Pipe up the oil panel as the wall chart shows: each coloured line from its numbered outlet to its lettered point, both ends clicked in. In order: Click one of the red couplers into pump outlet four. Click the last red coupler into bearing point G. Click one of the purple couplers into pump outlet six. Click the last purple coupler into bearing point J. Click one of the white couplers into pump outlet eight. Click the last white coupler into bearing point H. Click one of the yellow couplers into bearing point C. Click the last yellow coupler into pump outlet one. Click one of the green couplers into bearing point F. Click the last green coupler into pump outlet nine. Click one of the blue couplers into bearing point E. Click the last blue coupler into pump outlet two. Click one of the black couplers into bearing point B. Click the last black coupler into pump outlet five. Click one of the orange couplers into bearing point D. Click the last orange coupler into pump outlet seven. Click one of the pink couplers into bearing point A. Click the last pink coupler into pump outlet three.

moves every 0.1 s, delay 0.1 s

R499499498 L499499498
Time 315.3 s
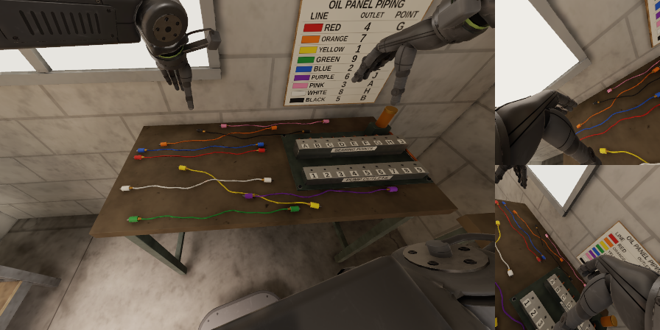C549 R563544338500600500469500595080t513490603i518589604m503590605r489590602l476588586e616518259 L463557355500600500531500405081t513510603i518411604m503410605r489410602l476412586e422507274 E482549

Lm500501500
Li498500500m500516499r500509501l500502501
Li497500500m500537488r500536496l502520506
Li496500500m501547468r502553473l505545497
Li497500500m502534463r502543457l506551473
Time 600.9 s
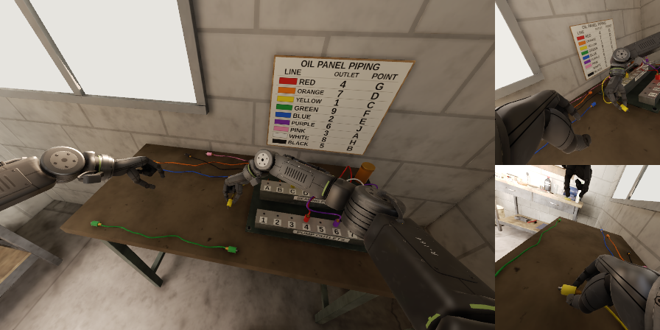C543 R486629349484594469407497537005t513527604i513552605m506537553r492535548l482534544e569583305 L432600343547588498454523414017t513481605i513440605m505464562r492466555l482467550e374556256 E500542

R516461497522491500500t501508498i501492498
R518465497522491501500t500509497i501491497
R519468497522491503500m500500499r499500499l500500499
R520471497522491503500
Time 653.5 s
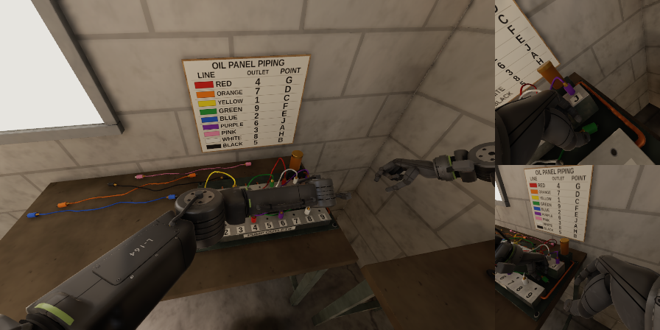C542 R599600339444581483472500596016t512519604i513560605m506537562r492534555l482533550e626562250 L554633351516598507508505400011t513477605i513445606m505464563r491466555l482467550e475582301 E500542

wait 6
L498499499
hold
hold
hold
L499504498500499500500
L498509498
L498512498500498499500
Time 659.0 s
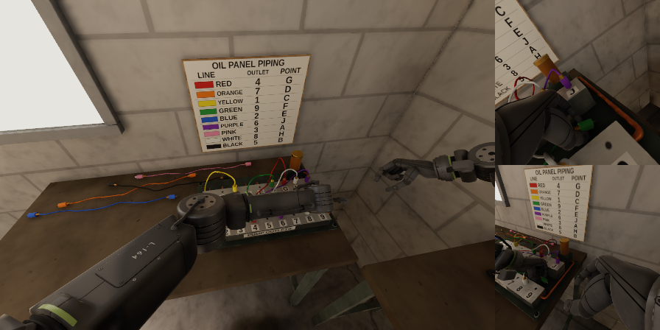C542 R599600339444581483472500596016t512519604i513560605m506537562r492534555l482533550e626562250 L554637350517598507510505401008t512476604i513445606m505464556r492466550l482466545e476585300 E500542

Lm500500503l501502503
L498500499m500500502r500500502
Lm500500502
Lr500500502l500500501
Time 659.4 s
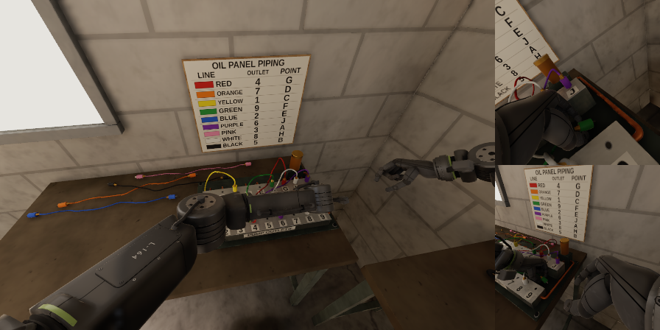C542 R599600339444581483472500596016t512519604i513560605m506537562r492534555l482533550e626562250 L553637350517598507510505401009t512476604i513445606m505464560r492467553l482468548e476585300 E500542

L498500498m500500502r500500502
hold
Lm500499501l500499501
L499499499m500499501
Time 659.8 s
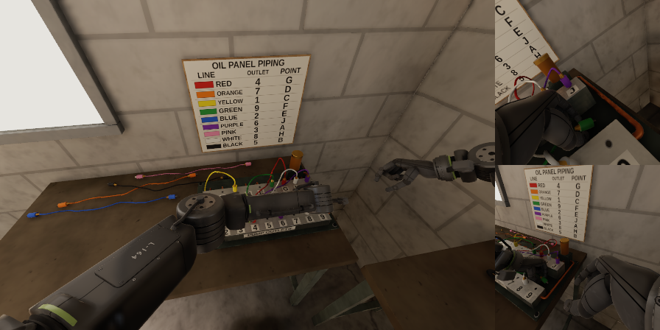C542 R599600339444581483472500596016t512519604i513560605m506537562r492534555l482533550e626562250 L553637350517598507510505401009t512476604i513445606m505464562r492467555l482468549e475585300 E500542

hold
hold
hold
Lt500495500i500506500
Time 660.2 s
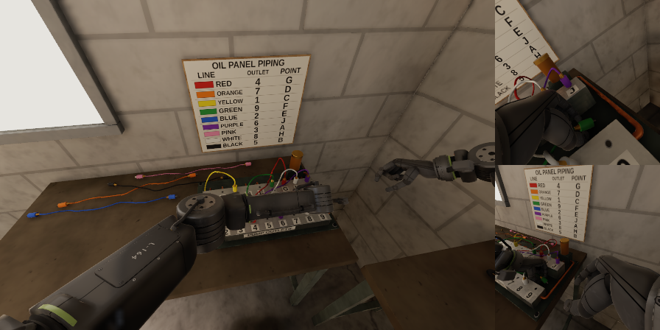C542 R599600339444581483472500596016t512519604i513560605m506537562r492534555l482533550e626562251 L553637350517598507510505401009t512476604i513445606m505463562r492467555l482467550e476585300 E500542

hold
L498500499i500506500
Lt501497499i501505498
Lt501493498i502509497m500500499r500500499l500500499
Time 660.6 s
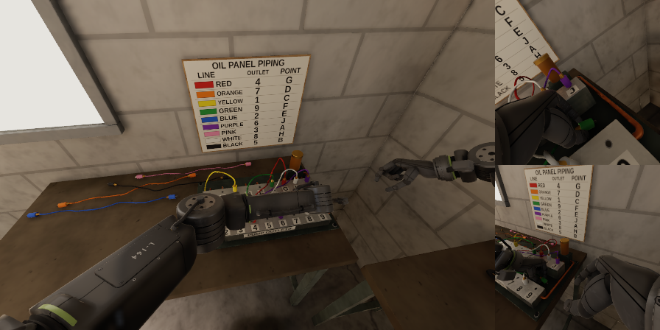C542 R599600339444581483472500596016t512519604i513560605m506537562r492534555l482533550e626562251 L553637350517598507510505401006t512474605i513449606m505463562r492467555l482467550e475585300 E500542

Lt501488496i502513495m500500497r500500497l500500498
L499499499t501487496i502512496l501500498
Lt501486496i502512496m500500497l501500498
Lm500500497r500500498l501500498
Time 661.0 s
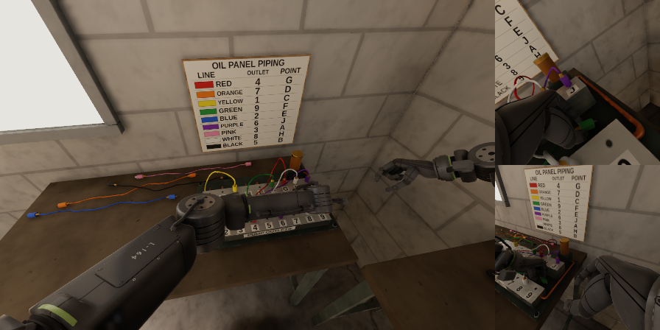C542 R599600339444581483472500596016t512519604i513560605m506537562r492534555l482533550e626562250 L553638350517598507510505401004t512473604i513450606m505463559r492467553l483467547e475585300 E500542

Lt502487496r500500498l500500498
hold
Lm500500497r500500498l500500498
hold
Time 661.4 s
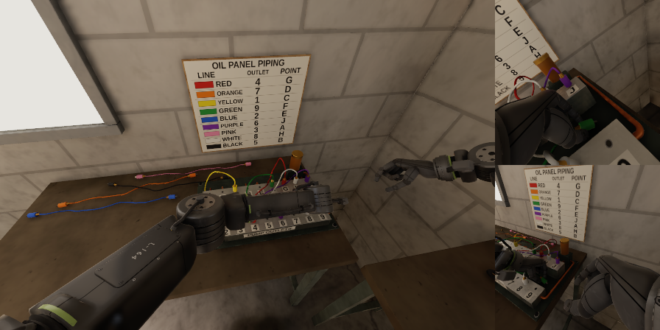C542 R599600339444581483472500596016t512519604i513560605m506537562r492534555l482533550e626562250 L553638350517598507510505401004t512473604i514449606m506463556r492467550l482467545e475585300 E500542

hold
Lm500500498r500499498l500499499
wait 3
L499488499500502498500t502489496m500499499r499499499l500499499
L499478499500506497500i501511496
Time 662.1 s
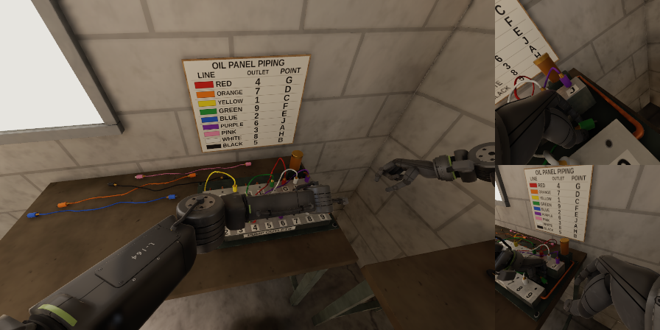C542 R599600339444581483472500596016t512519604i513560605m506537562r492534555l482533550e626562250 L553637350517598507510505401004t512473604i514449606m506463553r492466548l482466544e475585300 E500542

L499471499500512495500t502490497
L499470498500518494500i501510497r500499500e476488514
L500473498500521496500
L501478497500523498500
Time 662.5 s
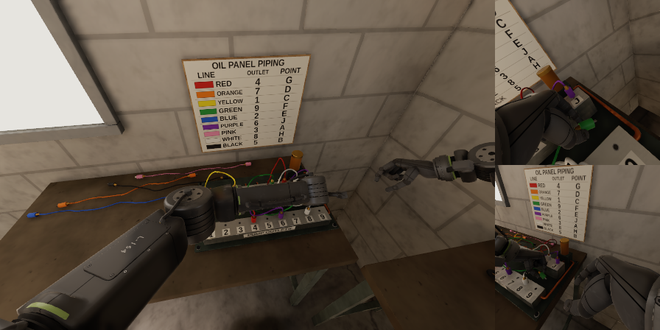C542 R599600339444581483472500596016t512519604i513560605m506537562r492534555l482533550e627562250 L554628350523597503492505400005t513473604i513449606m506462552r492464547l482465543e468582304 E500542

L502483496500524501500
L502487496500524503500t501490497
L503489496501524505500
L502491496501523506500
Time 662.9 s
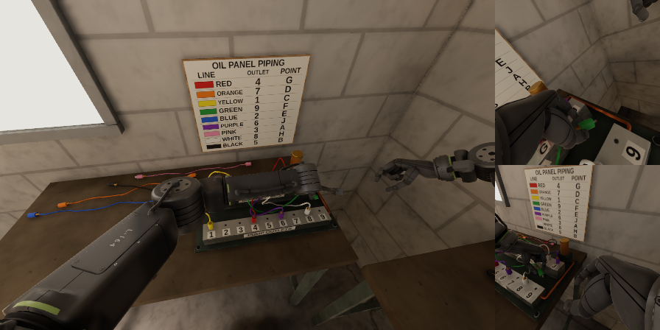C543 R599600339444581483472500596016t512519604i513560605m506537562r492534555l482533550e627562250 L555623349522598498469505405005t513473604i513449606m506462552r492464547l482465543e464579306 E500542

L503492495502523507500
L503493494503522507500
L503493494504522507500
L503494494505522508500e505489501
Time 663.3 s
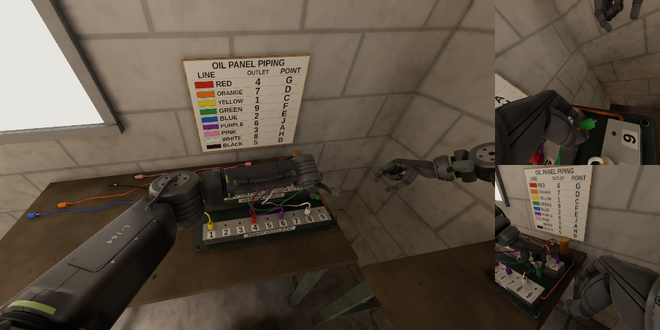C543 R599600339444581483472500596016t512519604i513560605m506537562r492534555l482533550e627562250 L556621347511599496442503419005t513473604i513449606m506462552r492464547l482465543e464575307 E500542

L503494494506522508500e508487502
L503495493507521509500
L503495492509520509500
L503496491510519509500
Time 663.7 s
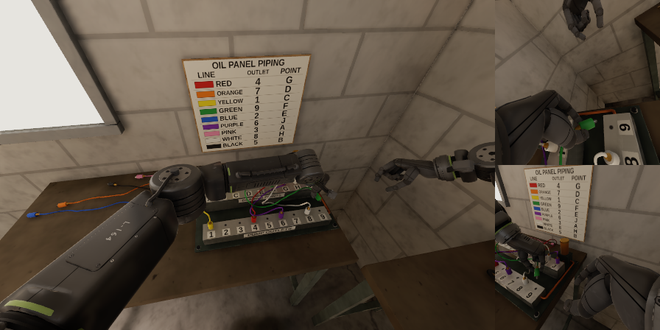C543 R599600339444581483472500596016t512519604i513560605m506537562r492534555l482533550e627562250 L557619345501600502424502436005t513473604i513449606m506462552r492464547l482465543e466571307 E500542

L503496491512519509500
L503497491513518509500
L503497491514517509500
L503498490515516509500
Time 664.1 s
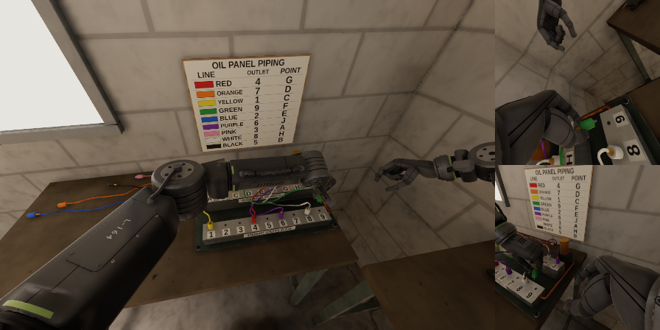C543 R599600339444581483472500596016t512519604i513560605m506537562r492534555l482533550e627562250 L558618343492598517411501454005t513473604i513449606m506462552r492464547l482465543e467569308 E500542

L503499490516515509500e505503498
L503500489517514508500e504510497
L502501489518513508500e501516496
L502501490519513507500e500516496
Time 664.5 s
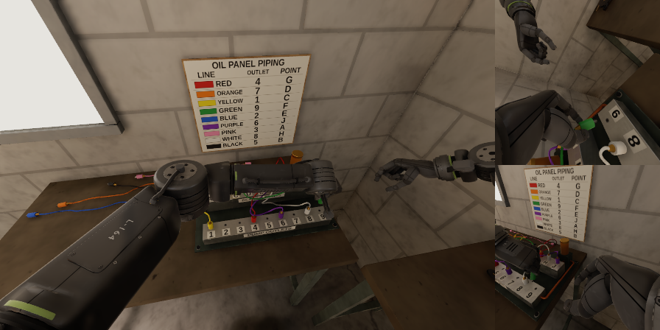C542 R599600339444581483472500596016t512519604i513560605m506537562r492534555l482533550e626562250 L559618341487592538405500469005t513473604i513449606m506462552r492464547l482465543e468571307 E500542

L502502490520512506500e500517496
L502504490520512505500e499518496
L501506490520512505500e498521495
L501509491520512505500e498525493
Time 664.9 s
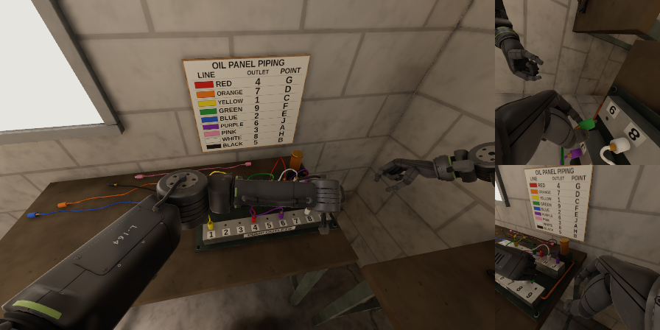C542 R599600339444581483472500596016t512519604i513560605m506537562r492534555l482533550e626562251 L560619339489580559401498483005t513473604i513449606m506462552r492464547l482465543e467577306 E500542

L501511492519510504500e497528491
L500512493517509503500e498527491
L500509494512506502500
L499505496
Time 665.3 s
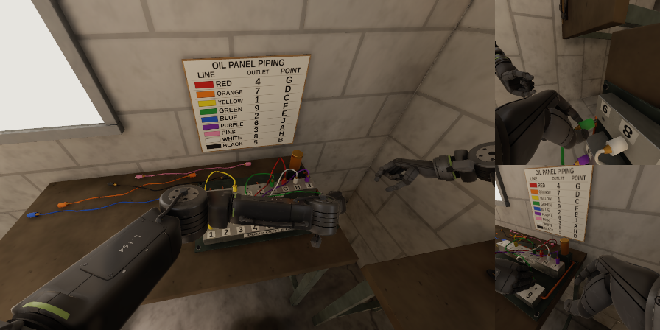C542 R599600339444581483472500596016t512519604i513560605m506537562r492534555l482533550e627562251 L561623337493566575400497493005t513473604i513449606m506462552r492464547l482465543e466585303 E500542

Lt500491498
hold
hold
L499499499
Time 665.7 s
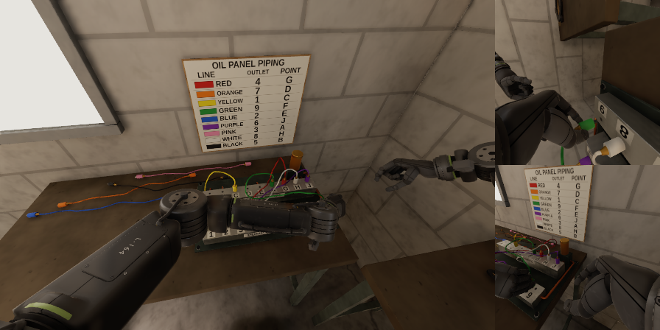C542 R599600339444581483472500596016t512519604i513560605m506537562r492534555l482533550e627562251 L561623337493564576400496494005t512473605i513450606m506462552r492464547l482465543e466586303 E500542

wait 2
L500503501501500499500t501487496i502512496
L501506503502500500500e504510494
L501508503502500500500e504514492
L500507502e503514492
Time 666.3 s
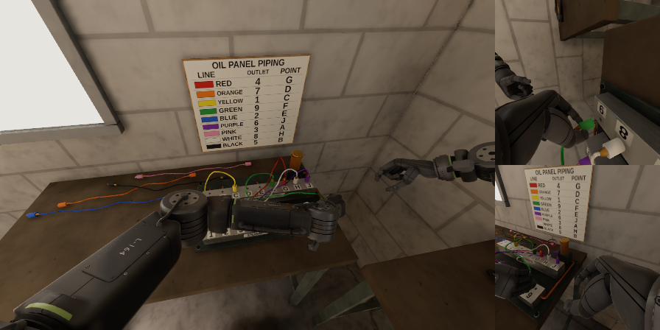C542 R599600339444581483472500596016t512519604i513560605m506537562r492534555l482533550e627562251 L561625338493564577400497494005t512473605i513450606m506462552r492464547l482465543e466588302 E500542

L499506500
L499504500
L499502500494499499500
L499499500487499499500
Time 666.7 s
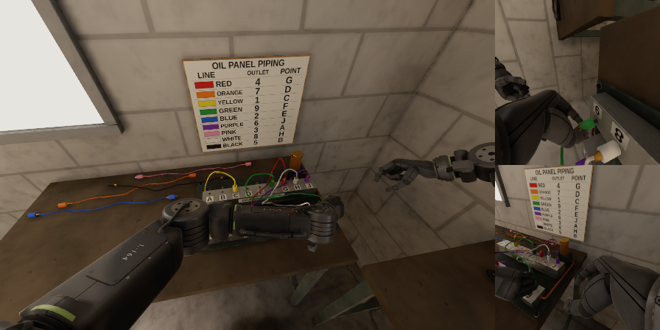C542 R599600339444581483472500596016t512519604i513560605m506537562r492534555l482533550e627562251 L561627338493563577400497494005t512473605i513450606m506462552r492464547l482465543e467591300 E500542

L499498501482499499500e502487506
L499498501480500499500
L499498501479500498500
L499498501478499498500
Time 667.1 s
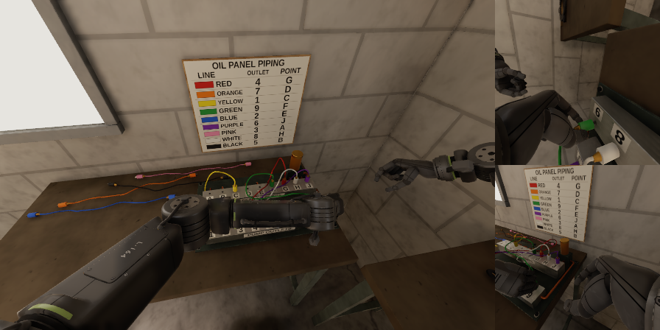C542 R599600340444581483472500596016t512519604i513560605m506537562r492534555l482533550e627562251 L561627338493577563400496494005t511473604i513449606m506462552r492464547l482465543e467587302 E500542

L498498501478499498500e504486505
L498498501479499499500
L499498502479500499500e507484504
L499498501480500499500e508485503
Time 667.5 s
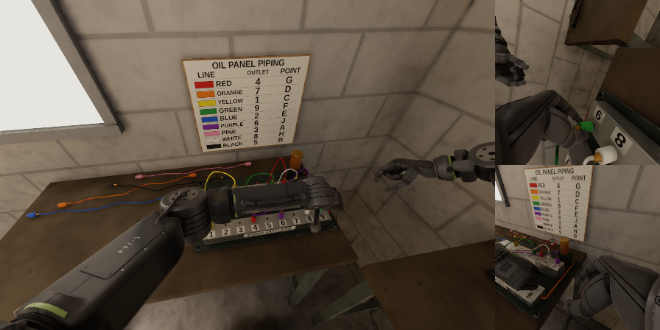C542 R599600339444581483472500596016t512519604i513560605m506537562r492534555l482533550e627562251 L561627338494589545400497494005t512473604i513449606m506462552r492464547l482465543e467584303 E500542

L499498501486500499500t503487496
hold
hold
hold
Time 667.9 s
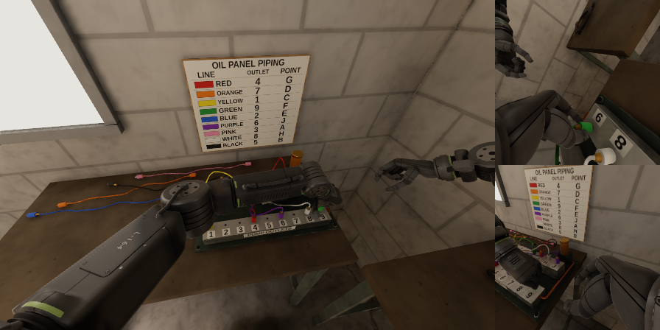C543 R599600339444581483472500596016t512519604i513560605m506537562r492534555l482533550e626562250 L561626338495596528400497494005t513473605i513449606m506462552r492464547l482465543e469580304 E500542

hold
hold
hold
hold
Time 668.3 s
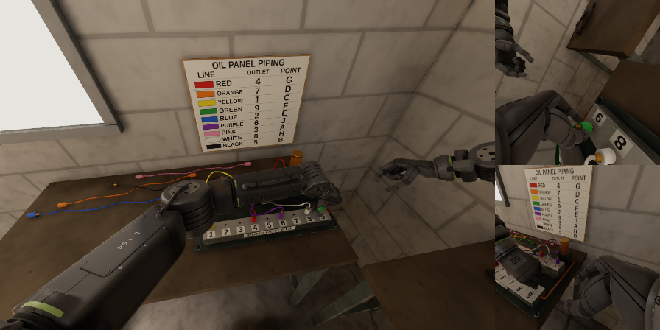C542 R599600339444581483472500596016t512519604i513560605m506537562r492534555l482533550e627562250 L561626338495596528400497494005t513473605i513449606m506462552r492464547l482465543e469580304 E500542

hold
Lt502485495i503514495
L499500499500500499500t502481493i503518493
Lt502480492i503519492
L499501499
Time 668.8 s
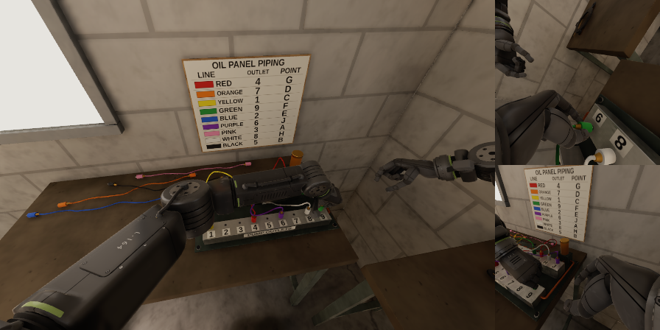C542 R599600339444581483472500596016t512519604i513560605m506537562r492534555l482533550e626562250 L561626338496596528400497494004t513472604i513450606m506462552r492464547l482465543e469580304 E500542

L499502499
L499503499
L498504499
L497505499
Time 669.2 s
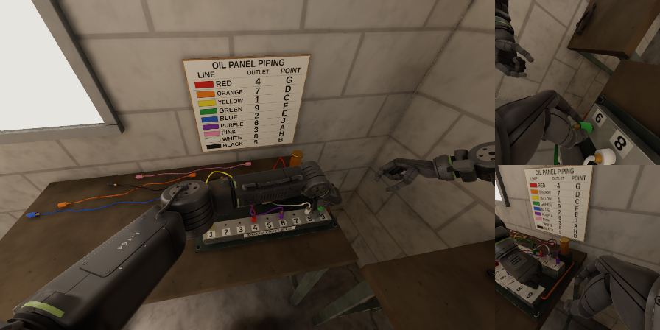C542 R599600339444581483472500596016t512519604i513560605m506537562r492534555l482533550e627562251 L561627339496596528400497494004t512472604i513449606m506462552r492464547l482465543e469580304 E500542

hold
hold
L498503499
hold
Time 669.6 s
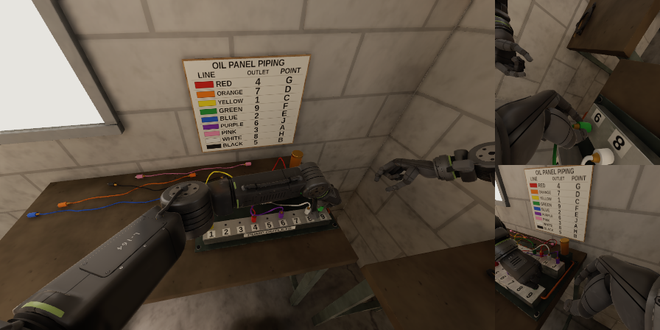C542 R599600340444581483472500596016t512519604i513560605m506537562r492534555l482533550e627562251 L561627339496596528400498494003t511471604i513449606m506462552r492464547l482465543e469581304 E500542

Lt504482494
Lt503482493i504521491
L498503499t504477490i505526488
L498505499t504475489i505527487
